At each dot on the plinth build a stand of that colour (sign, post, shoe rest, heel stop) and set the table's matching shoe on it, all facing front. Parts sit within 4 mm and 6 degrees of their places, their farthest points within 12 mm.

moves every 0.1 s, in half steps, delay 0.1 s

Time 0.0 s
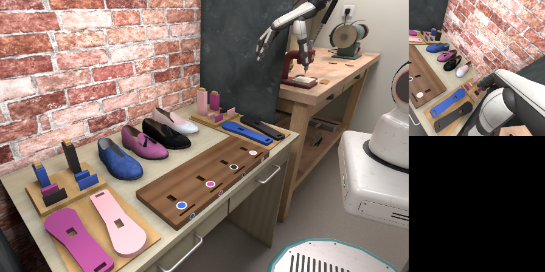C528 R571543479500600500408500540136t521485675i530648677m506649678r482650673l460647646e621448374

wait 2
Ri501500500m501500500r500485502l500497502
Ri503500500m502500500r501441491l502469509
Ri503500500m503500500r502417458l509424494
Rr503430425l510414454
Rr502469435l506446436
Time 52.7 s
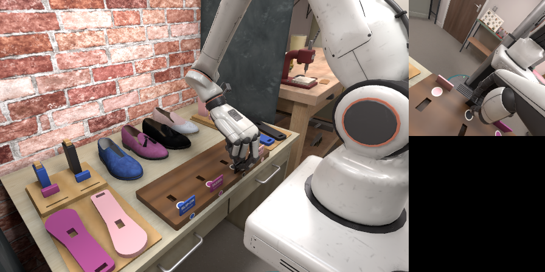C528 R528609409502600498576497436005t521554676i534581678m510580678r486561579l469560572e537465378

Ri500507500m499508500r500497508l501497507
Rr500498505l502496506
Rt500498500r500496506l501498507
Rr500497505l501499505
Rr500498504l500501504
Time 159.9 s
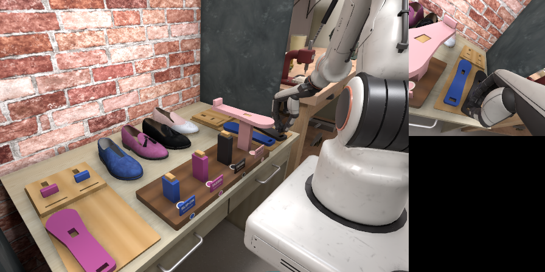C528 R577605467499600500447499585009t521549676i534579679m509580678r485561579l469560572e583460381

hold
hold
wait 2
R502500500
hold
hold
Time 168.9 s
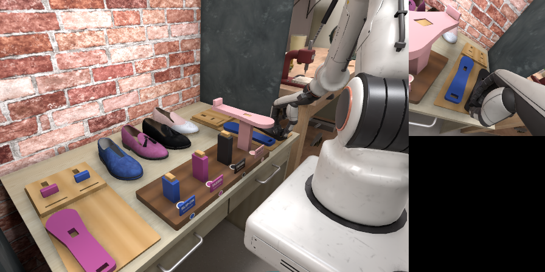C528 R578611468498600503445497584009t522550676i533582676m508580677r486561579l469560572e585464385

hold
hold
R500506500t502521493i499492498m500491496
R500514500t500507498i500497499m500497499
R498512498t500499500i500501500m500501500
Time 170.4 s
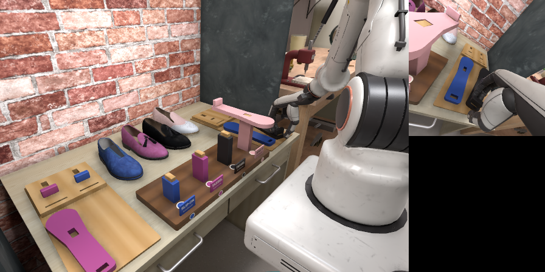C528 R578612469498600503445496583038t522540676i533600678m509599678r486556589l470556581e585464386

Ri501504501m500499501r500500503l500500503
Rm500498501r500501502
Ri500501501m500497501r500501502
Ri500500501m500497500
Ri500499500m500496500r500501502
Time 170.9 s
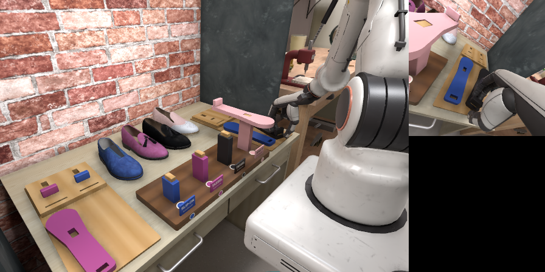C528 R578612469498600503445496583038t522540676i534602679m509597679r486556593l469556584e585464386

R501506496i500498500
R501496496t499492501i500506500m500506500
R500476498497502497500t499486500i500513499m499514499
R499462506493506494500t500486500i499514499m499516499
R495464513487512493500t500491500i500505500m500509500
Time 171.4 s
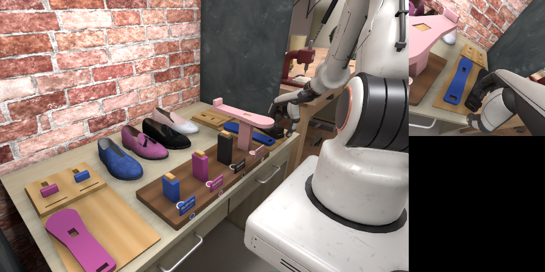C528 R578608469500600501447499585061t521528676i534613678m509607678r486557594l469556584e583462383

R494474517484518490500i500497500
R494484519486522491500i500495500
R492488519487524493500m500499500
R492490519489526496500
R490490516493528496500i500499500
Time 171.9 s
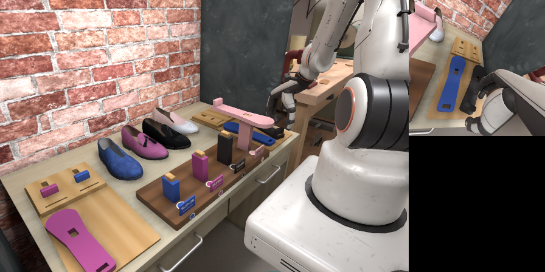C528 R576603473504599486466515593064t521524677i534610678m509609678r486557594l469556584e578461383

R491492514495528497500
R491494514495530497500
R491496512494530499500
R490496510496530499500
R491494512498532500500
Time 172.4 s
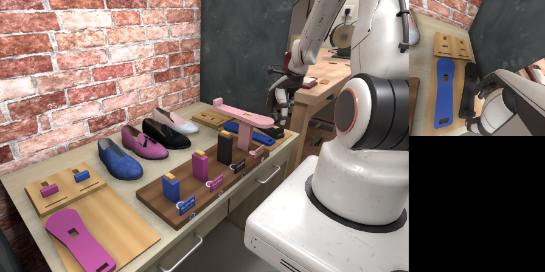C528 R574602477501598479493521598064t521524677i534609678m509609678r486557594l469556584e575461384

R491494512498534500500
R492496510498536500500
R490498510500536500500
R489498512500538500500
R487498512500542500500
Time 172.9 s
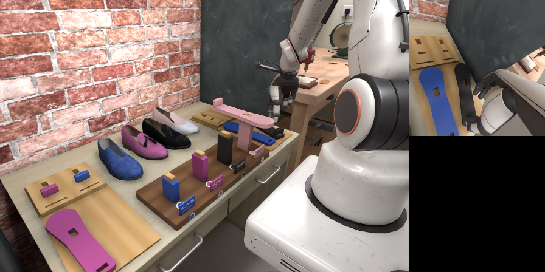C528 R571601480493598479526522594064t521524677i534609678m509609678r486557594l469556584e571462385

R487496512502546498500
R485496513505548497500
R484498517506552493500
R484500517508554491500
R479502520511556488500
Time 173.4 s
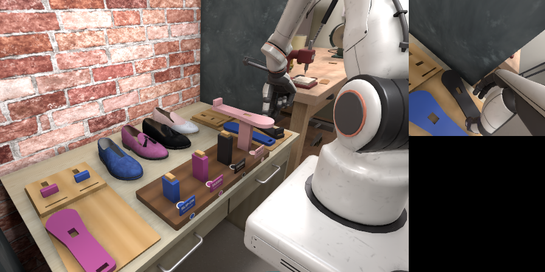C528 R568601486488599489567516573064t521524677i534609678m509609678r486557594l469556584e565464388

R477504524514556483500
R476506526512546480500
R481506523510532484500
R489504512504518491500
R498502502
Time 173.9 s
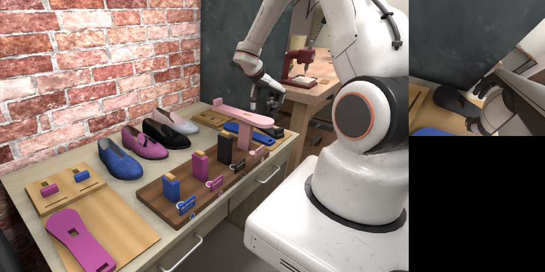C528 R563602493500600501590500544064t521524677i534609678m509609678r486557594l469556584e555472396

hold
hold
R492502498t500498500i500502500m500502500
R485502501t500496500i500504500m500504500
R484500507
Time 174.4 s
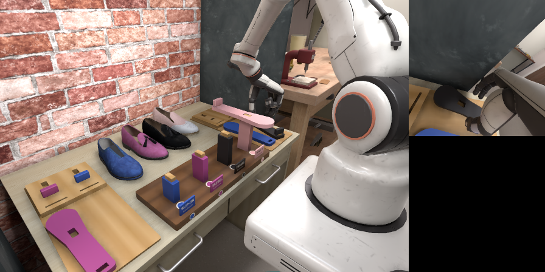C528 R561603493500600501590500544067t521522677i534611678m509611678r486557594l469556584e554473397

R488496510
R495498505
hold
hold
R500498498502500500500
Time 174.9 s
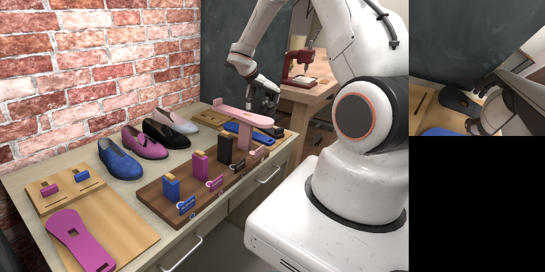C528 R560603495500600501590500544071t521520677i534613678m509613678r486557594l469556584e554474398

hold
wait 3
R503496497
hold
hold
hold
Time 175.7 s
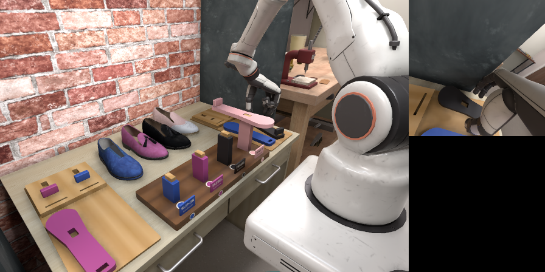C528 R560603495499600501590500544071t521520677i534613678m509613678r486557594l469556584e554474397

R504512501
R505526503
R505538503
R503536503
R502530498
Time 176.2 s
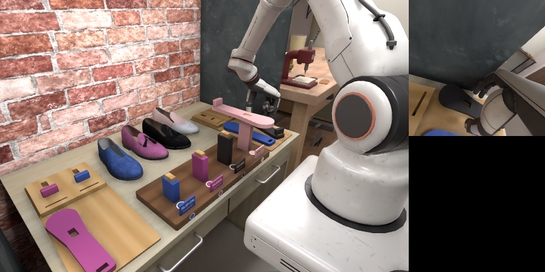C528 R561610496500600501590500544071t521520677i534613678m509613678r486557594l469556584e553478401

R500518498
R500514498
R500510498
R500506498
hold
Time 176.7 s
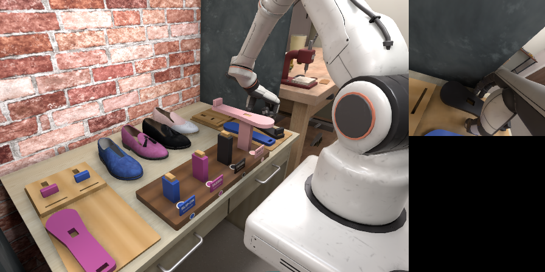C528 R561614496500600501590500544071t521520677i534613678m509613678r486557594l469556584e553480403

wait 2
Rt500506500i500495500m500495500
hold
Rt500506500i500495500m500495500
Rt500504500i500495500m500495500
Rt500504500i500495500m500495500
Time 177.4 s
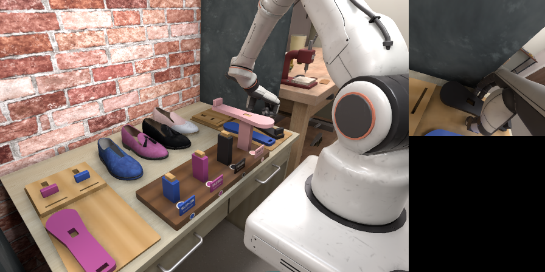C528 R561614496500600501590500544060t521526677i534608678m509608678r486557594l469556584e553480403

Rt500504500i500495500m500494500
Rt500504500i500495500m500494500
Rt500504500i500495500m500494500
Rt500499500i500499500m500500499
Rt501511498i499496499m500495498r500500498l501500499
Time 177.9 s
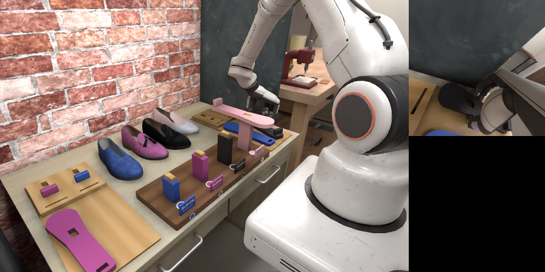C528 R561614496500600501590500544051t521529677i534601678m509601678r486557594l469556584e553480403

Rt502522495i499491498m500491497r500500496l501501496
Rt503531493i499486497m499486496r500500496
Rt502529493r500500496l501501496
Rt502529493i498485497m499485496r499500496l501501497
Rr499500496l501501497
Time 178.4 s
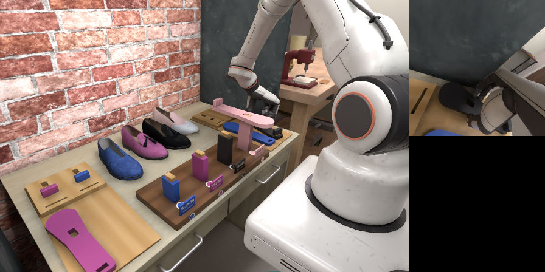C528 R561614496500600501590500544047t522532677i534600678m509600678r486557588l470557579e553480403

Rr500501496l500501497
Rr500501496l500500497
R498490498500498500500r500501496l500501497
R497472495500494502500
R491448492500484502500r500501497l500501497
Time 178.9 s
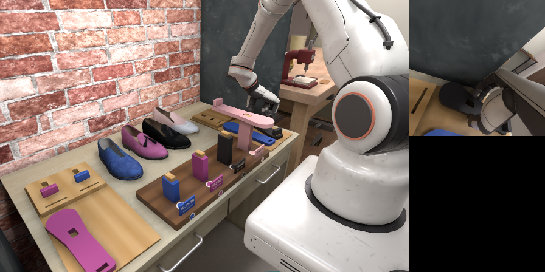C528 R560612496499600501589500546036t521538675i533596678m508596677r486558582l470559574e553478401

R483424482497468503500t502525493i499486497m500487496r499502498
R472408478497454505500
R465402470497444505500t504527492m500487496r499502499
R462406467495440505500
R460412467493440505500
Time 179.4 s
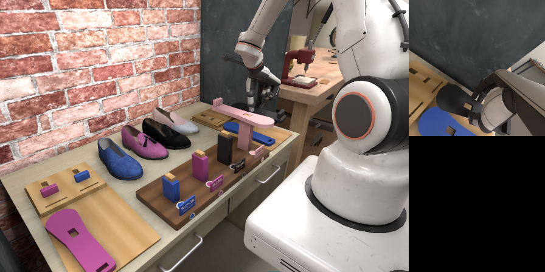C528 R553590489496600497561505579035t520537676i533594677m509594677r485560580l469559572e559461382

R462420467493442505500
R462428467495446505500
R464436466495450503500
R464444466493450503500
R463448463493450503500t505529492m499489497r500501499
